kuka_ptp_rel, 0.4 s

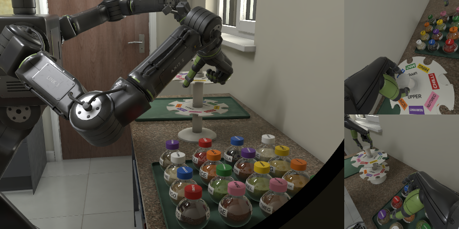R joints 55 48 -22 93 92 -88 19, 501 -222 295, -25 51 -82, 91 42 -1, 59, tips 15 -4 125, 15 97 125, 6 44 74, -10 40 66, -21 39 59. L joints 111 39 -101 85 102 -57 7, 579 138 305, 0 0 -100, -79 62 0, 23, tips 15 -20 124, 14 -72 125, 6 -44 63, -10 -41 57, -22 -41 52. Torso joints 448. Base. Camera 264 -1141 489, 16 94 -29, 99 -17 0

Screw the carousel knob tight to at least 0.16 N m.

R: PTP_REL {A1 -0.05, A2 0.04, A3 0.03, A4 0.12, A5 0.01, A6 0.02, A7 0.05}
R: GRIP(59.4)
L: PTP_REL {A1 -10.51, A2 -7.81, A3 15.20, A4 -22.90, A5 17.49, A6 -21.27, A7 -53.72}
L: GRIP(8.4)
L: SET_middle({middle_x 0.0, middle_y -1.0, middle_z -0.4})
L: SET_ring({ring_x -1.0, ring_y -0.7, ring_z -0.6})
L: SET_little({little_x -0.5, little_y -1.3, little_z -1.3})
